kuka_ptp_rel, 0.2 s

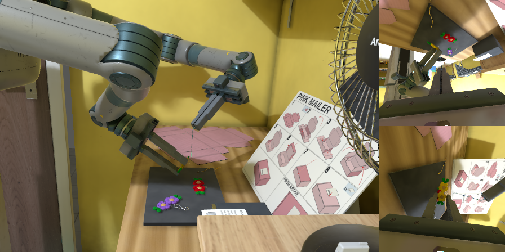R joints 79 -12 -128 108 -154 106 50, 535 99 58, 86 -6 -51, 50 -4 86, 28. L joints 71 40 -78 79 -50 84 90, 573 134 173, -45 -67 -59, 83 -56 0, 2. Torso joints 749. Base. Camera 677 -667 416, -15 94 -30, 98 17 5

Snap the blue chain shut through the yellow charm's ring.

R: GRIP(27.8)
L: GRIP(0.0)
